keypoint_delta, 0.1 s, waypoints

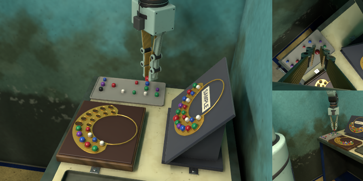R 66 556 949, 2 100 1, 55 0 -83, 18. Camera 639, 2 55 83, 100 -3 0

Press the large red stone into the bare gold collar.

R459503458505500483486500513
